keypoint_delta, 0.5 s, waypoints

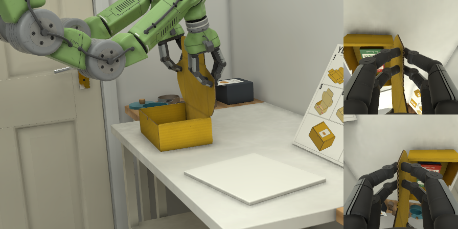R 87 275 1557, 17 96 22, -95 22 -22, 0, tips 19 -7 146, 18 6 146, -18 7 146, -18 -6 146. L 8 275 1825, 26 96 -9, 91 -22 35, 0, tips 18 7 146, 18 -7 146, -18 -7 146, -18 7 146. Base. Camera 467, -2 23 97, 100 7 0

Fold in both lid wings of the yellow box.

R470500481511504469513500496t500516491i500478487m500478488r500524486 L477501442492502533510499512t500484491i500522487m500522487r500478488 B500500500
